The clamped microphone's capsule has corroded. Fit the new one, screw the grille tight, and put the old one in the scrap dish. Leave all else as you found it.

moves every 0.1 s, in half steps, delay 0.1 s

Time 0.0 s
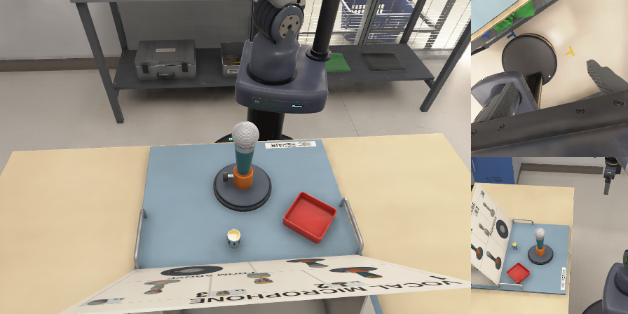C548 R451573433500600500401500513110e527513470

hold
R507502491500506500500
R521506476500514500500
R538512458499532502500
R550516443499556502500
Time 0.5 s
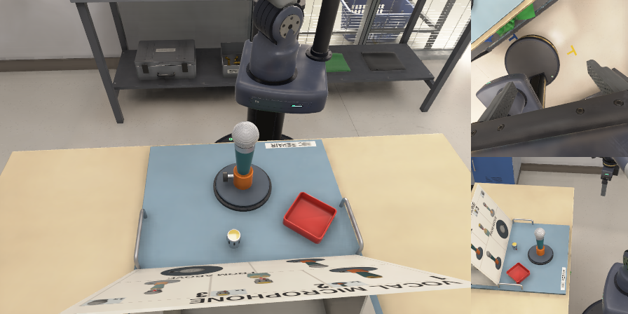C548 R455574429500600500402500521110e528513470

R559518434500574500500
R561520431498584499500
R560520433498586499500
R561520431498586499500
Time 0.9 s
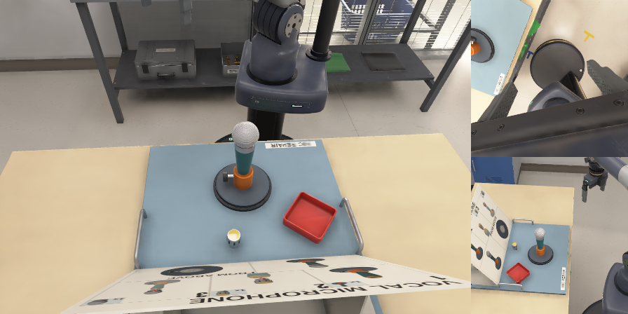C548 R467579415500600500429499571110e530513471

R560520430498586499500
R559520432498586499500
R559520432498586499500
R561520431498586499500
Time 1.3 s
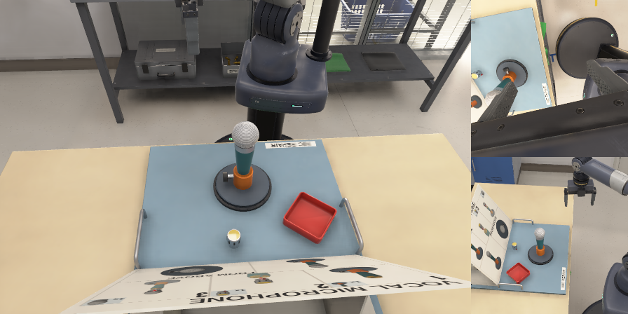C548 R481583399500600501488499599110e529513468

R561520431498584499500
R561520431498586499500
R560520430497586500500
R559520432497586500500
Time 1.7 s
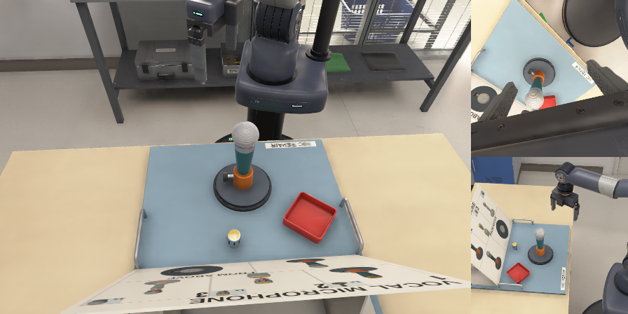C548 R493587386500600501544499590110e527514461

R559520432498580499500
R557518433498570499500
R548514446498550499500
R535512462498530499500
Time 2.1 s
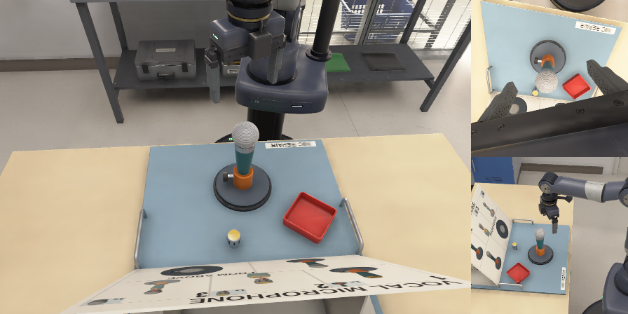C548 R507592369499600501589500546110e527516451

R519506479498512499500
R508502493498504499500
hold
R499498502
